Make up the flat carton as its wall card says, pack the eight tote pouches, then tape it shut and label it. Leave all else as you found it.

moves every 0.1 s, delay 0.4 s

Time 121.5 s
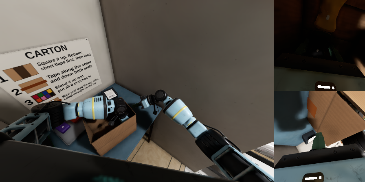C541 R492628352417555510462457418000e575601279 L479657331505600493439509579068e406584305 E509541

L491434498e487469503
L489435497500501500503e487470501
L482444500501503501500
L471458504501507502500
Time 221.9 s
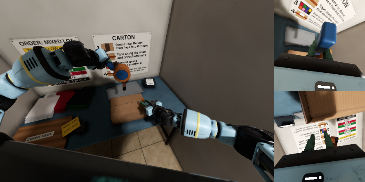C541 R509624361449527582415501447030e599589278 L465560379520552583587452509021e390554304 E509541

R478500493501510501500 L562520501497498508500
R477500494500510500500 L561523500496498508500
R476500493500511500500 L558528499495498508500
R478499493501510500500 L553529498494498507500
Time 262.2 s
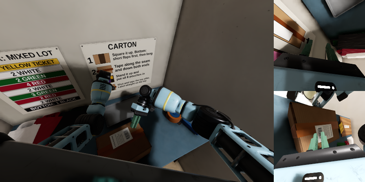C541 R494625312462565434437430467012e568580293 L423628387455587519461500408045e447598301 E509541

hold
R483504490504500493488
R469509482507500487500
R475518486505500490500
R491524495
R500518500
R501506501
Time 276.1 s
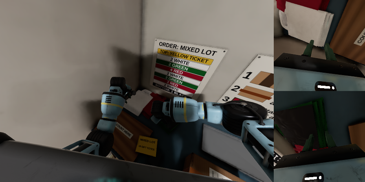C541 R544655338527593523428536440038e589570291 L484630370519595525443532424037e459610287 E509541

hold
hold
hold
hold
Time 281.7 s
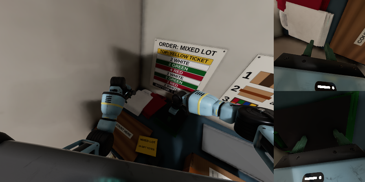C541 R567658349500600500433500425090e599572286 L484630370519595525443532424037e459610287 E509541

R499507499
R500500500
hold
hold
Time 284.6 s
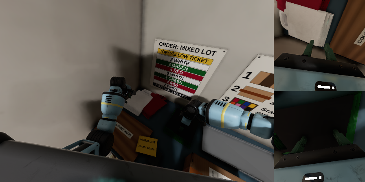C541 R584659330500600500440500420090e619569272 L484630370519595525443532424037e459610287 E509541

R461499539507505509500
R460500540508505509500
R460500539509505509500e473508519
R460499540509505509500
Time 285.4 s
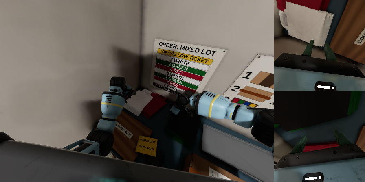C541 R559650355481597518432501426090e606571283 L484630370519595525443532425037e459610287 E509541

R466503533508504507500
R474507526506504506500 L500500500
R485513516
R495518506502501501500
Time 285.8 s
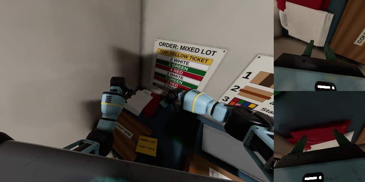C541 R542650372471590531427500432090e590576289 L484630370519595525443532424037e459610287 E509541

R500513501
hold
hold
hold
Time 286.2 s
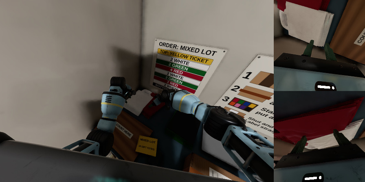C541 R535655380467587537425499434090e577581291 L484630370519595525443532424037e459610287 E509541

R500501500
R500503500
R500505500
R500505500
R499505500
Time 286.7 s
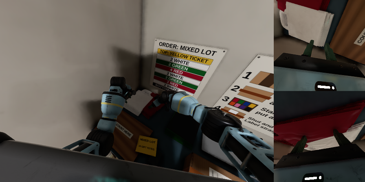C541 R535656380467587537425500434090e577582291 L484630370519595525443532424037e459610287 E509541

R499506500
R500507500
R500507500
R500500500
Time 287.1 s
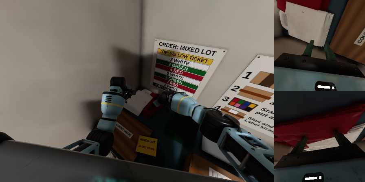C541 R535658380467587538425500434090e575583290 L484630370519595525443532424037e459610287 E509541

hold
hold
hold
hold
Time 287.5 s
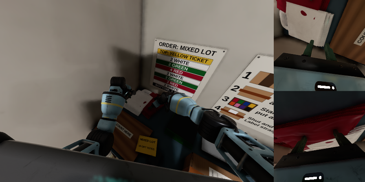C541 R535659380467587538425500434090e574584291 L484630370519595525443532424037e459610287 E509541

hold
R503501494500498500500
R507502488500497500500
R510502485500497500500
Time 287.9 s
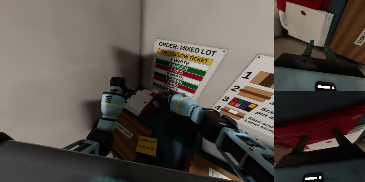C541 R535658380467587538425500434090e574583290 L484630370519595525443532424037e459610287 E509541

R510502484500496500500
R509502485499496500500
R508502486499497500500
R505502491
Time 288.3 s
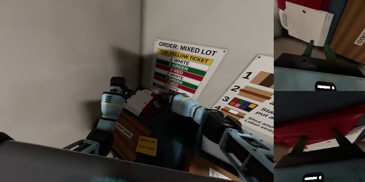C541 R537658377466586537427500432090e582584289 L484630370519595525443532424037e459610287 E509541

hold
R501502498
hold
R501502499
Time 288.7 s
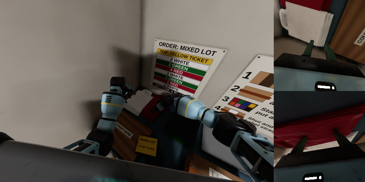C541 R540658371464586535430500429090e589584286 L484630370519595525443532424037e459610287 E509541

R502502498500499499500
R505502493500498500500
R510502487499497500500
R513502484499497500500
R513502483500497499500
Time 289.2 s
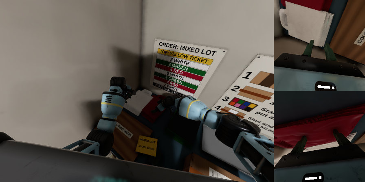C541 R540658371464586535430500429090e590584286 L484630370519595525443532424037e459610287 E509541

R512502483500497500500
R512501483499496500500
R512501483499496500500
R511499484499497499520e517494492
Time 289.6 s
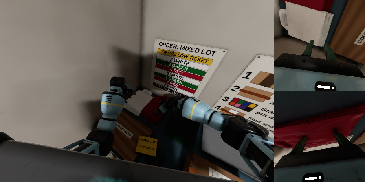C541 R544658366463586534433500426090e597584282 L484630370519595525443532424037e459610287 E509541

R507483488499498499500e517486496
R500466490499498498500e516479499
R489470481496496494500e510479502
R479486466493493490500e501484506
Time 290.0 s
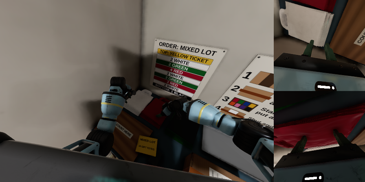C541 R549658359461587532437500422094e605583278 L484630370519595525443532424037e459610287 E509541

R474496458492492488500e495488509
R473496456492492487500
R473498454491491486500
R473498454491491486500
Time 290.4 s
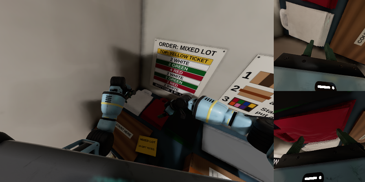C541 R546648352465590527440501420110e609575279 L484630370519595525443532425037e459610287 E509541

R473498455491491487500
R473498455491491487500e472494517
R473498455491491486500
R473497456492492486500
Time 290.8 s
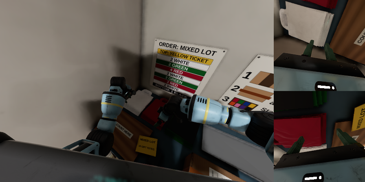C541 R535647333482598512451501413110e604571284 L484630370519595525443532424037e459610287 E509541

R473497455491492487500
R475496458492492488500
R485498474495495492500
R495500491498498497500
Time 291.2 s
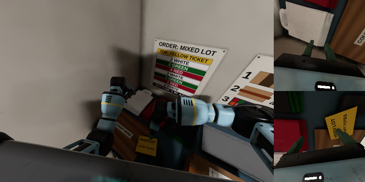C541 R522646311504600497464498407110e591570291 L484630370519595525443532424037e459610287 E509541

hold
hold
R500510500499500501500
R499519499
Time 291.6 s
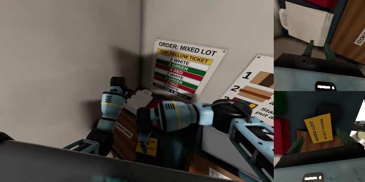C541 R515645300516598490471495404110e580571294 L484630370519595525443532424037e459610287 E509541

R499523499499500502500
R499522499e499509498
R500518500
R500512500
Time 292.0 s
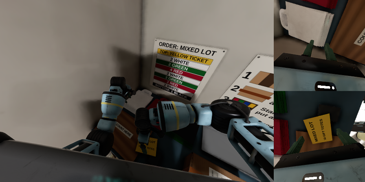C541 R515648300515598489471494404110e579573293 L484630370519595525443532424037e459610287 E509541

R500509500
R500509500
R500505500
hold
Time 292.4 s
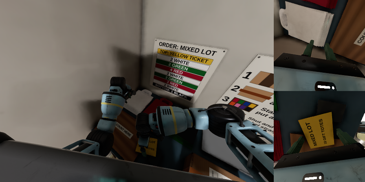C541 R514656299514598489472493404110e578577292 L484630370519595525443532424037e459610287 E509541

hold
R500500500500500501497
hold
R500500500500500500497
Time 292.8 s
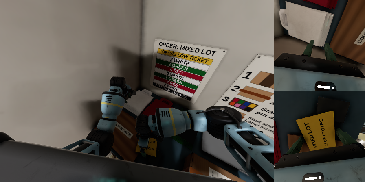C541 R514659299514598489471493404110e578578292 L484630370519595525443532424037e459610287 E509541

hold
R500500500500500500497
hold
R500500500500500500497
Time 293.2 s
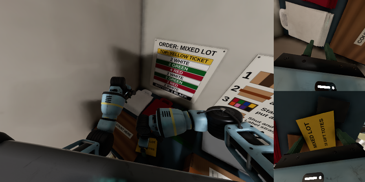C541 R514659299513599489471493404104e578578292 L484630370519595525443532424037e459610287 E509541

hold
hold
hold
hold
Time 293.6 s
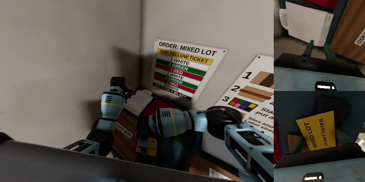C541 R514659299513599489471493404099e578578292 L484630370519595525443532424037e459610287 E509541

R500500500500500500496
R500500500500500500509
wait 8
R500495500
R500489500
R500487500
R500487500
R500487500500499500500
R500488500
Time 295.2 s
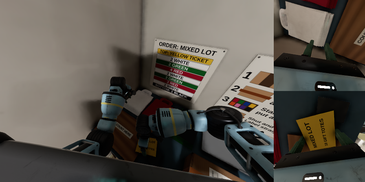C541 R514657299513599489472493404099e579577292 L484630370519595525443532424037e459610287 E509541

R500493500500500500500
hold
hold
R505500497501508501500
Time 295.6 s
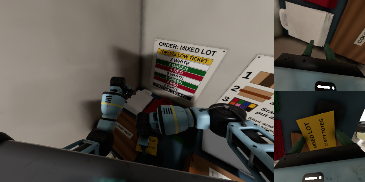C541 R514651299513599489472493404099e580574293 L484630370519595525443532424037e459610287 E509541

R509500493502515502500
R512500491503518502500
R511500491502518502500
R511500492502518502500e519501492
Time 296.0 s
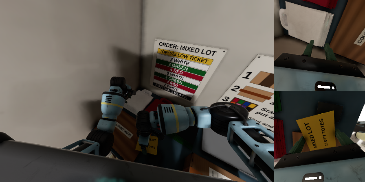C541 R515650299513599489471493405099e581574292 L484630370519595525443532424037e459610287 E509541

R511500492502518502500e519501492
R511500492502518502500e519502491
R511501491502518502500
R511500492503518502500
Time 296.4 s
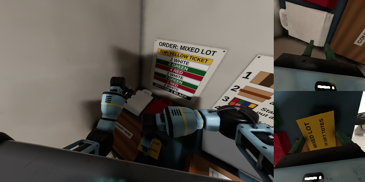C541 R519650295507599490447495415099e590576289 L484630370519595525443532424037e459610287 E509541

R511500492502518502500
R511500492502518502500
R511500493502518502500
R511500493502517502500
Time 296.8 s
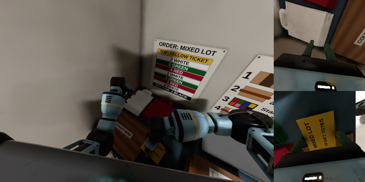C541 R524650292501600492426496433099e598577285 L484630370519595525443532424037e459610287 E509541

R510501493502516501500
R507504495502511501500
R504507497501506501500
R502509498500503500500
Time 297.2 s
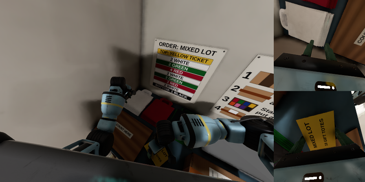C541 R529650289497600496411495455099e606579279 L484630370519595525443532424037e459610287 E509541

R500509500
hold
R500502500
hold
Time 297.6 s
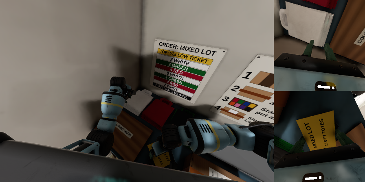C541 R532652287495600498405494468099e609581276 L484630370519595525443532424037e459610287 E509541

hold
R500500500500500500511
hold
hold
hold
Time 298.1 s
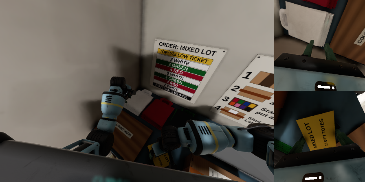C541 R531654287495600498405495468099e608582276 L484630370519595525443532424037e459610287 E509541

R500499500
R500493500e501494503
R500487500e502491504
R500483500e502490503
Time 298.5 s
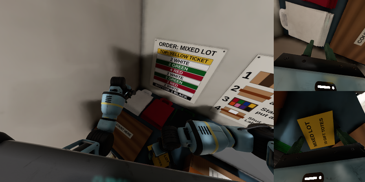C541 R531654287495600498405495468110e608582276 L484630370519595525443532424037e459610287 E509541

R500479500
R500469500
R500460501
R500455501
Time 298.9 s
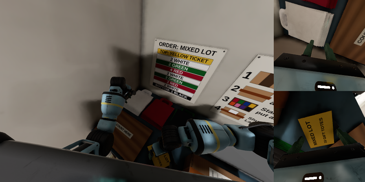C541 R531651286495600498405495468110e609579277 L484630370519595525443532424037e459610287 E509541

R500457500
R500473500500500500500
R500491500
hold
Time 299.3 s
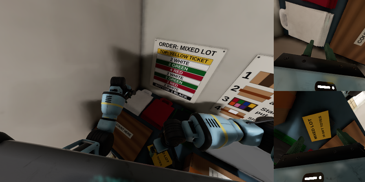C541 R531636287495600499405495468110e611571279 L484630370519595525443532424037e459610287 E509541

hold
hold
hold
hold
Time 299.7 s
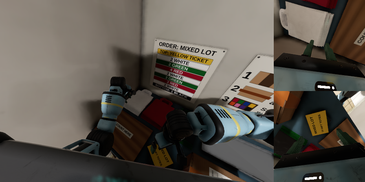C541 R532627287495600499405495468110e611568280 L484630370519595525443532424037e459610287 E509541

hold
hold
hold
hold
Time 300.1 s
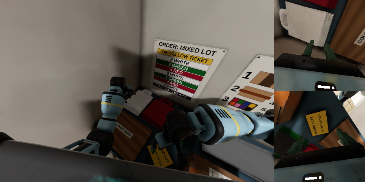C541 R532627287495600499405495468110e611568280 L484630370519595525443532424037e459610287 E509541

hold
hold
hold
hold
